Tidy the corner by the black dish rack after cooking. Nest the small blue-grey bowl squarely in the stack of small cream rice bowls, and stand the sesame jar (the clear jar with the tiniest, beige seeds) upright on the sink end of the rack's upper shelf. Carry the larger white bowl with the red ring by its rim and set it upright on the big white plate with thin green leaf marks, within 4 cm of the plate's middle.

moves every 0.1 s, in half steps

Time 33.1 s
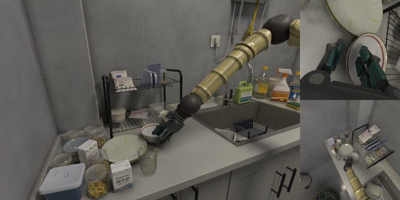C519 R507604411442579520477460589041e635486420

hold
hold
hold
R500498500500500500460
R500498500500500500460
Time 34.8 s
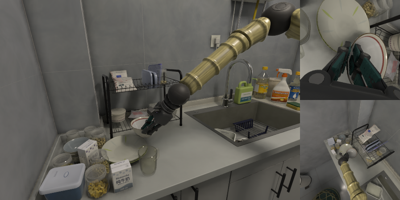C519 R492588402444579524484461591008e625477412

R420482450502512502500
R418496450502512502500
R420500450502512502500
R427500455502512502500
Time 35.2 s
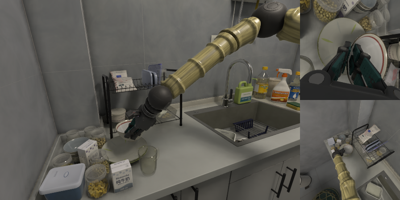C519 R474587391446579529493461592008e608479400

R440500460502510500500
R459500473502506500500
R478500485502504502500
R491498493
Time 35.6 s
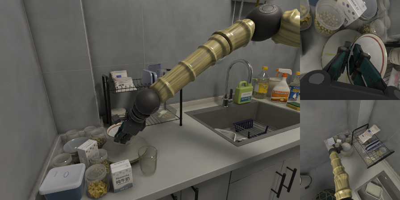C519 R466588386448579532497461592008e599482393

hold
hold
hold
R500512500
R500528500
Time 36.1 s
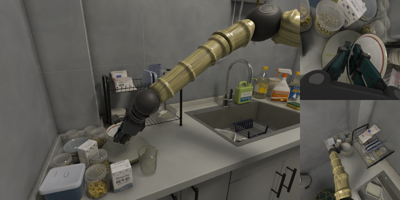C519 R466589386447579532497461592008e598483392

R500538500
R500540500
R500532500502500500500
R502522500
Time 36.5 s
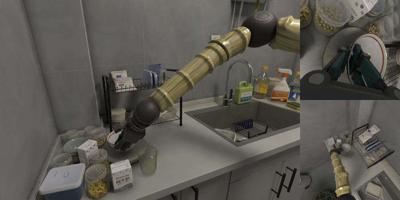C519 R466597386447579532497461592008e595488392

R502516498
R502512498
R500506500
hold
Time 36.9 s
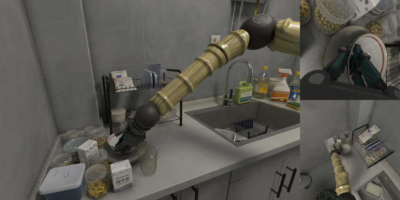C519 R466600386447579533497460592008e595490392

hold
R500500498500500500526
hold
hold
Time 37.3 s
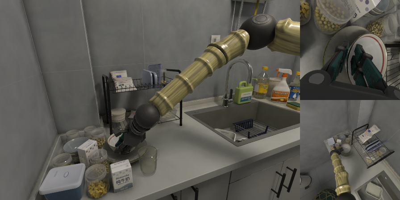C519 R466600386447579533497460592027e594490392

hold
R502496500
R509484495
R518470488
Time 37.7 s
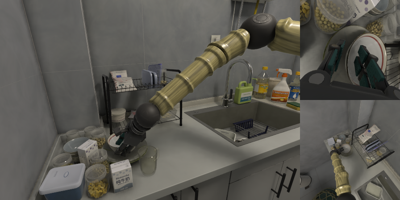C519 R467599386447579533497460592034e595488392

R526454483
R533440480500500500540
R537430478500500500540
R539426479500500500540
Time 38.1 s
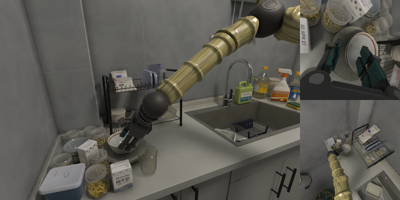C519 R473587381447578533497460592055e602478393

R541422479500500498540
R541420479500500498534
R537426480
R530436484
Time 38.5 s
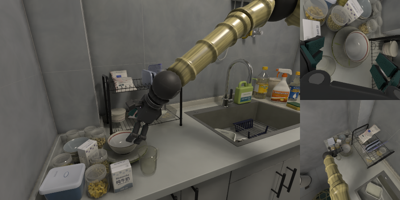C519 R482570377447578533497460591111e611465394

R520458488
R511476493
R504490499
hold
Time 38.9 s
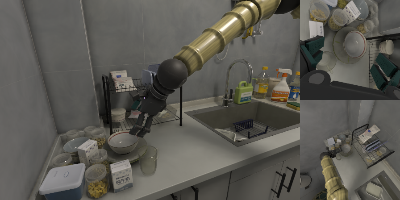C519 R485564375447578533497460592112e615461394

hold
hold
hold
hold
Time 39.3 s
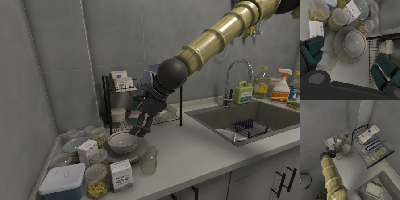C519 R485564375447579533497460592112e615461394

hold
R500500500
hold
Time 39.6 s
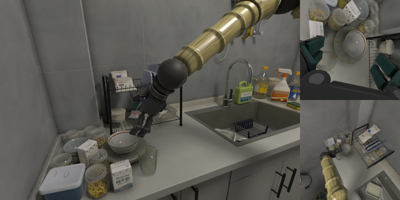C519 R485564375447579533497460592112e615461394

hold
hold
hold
hold
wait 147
done
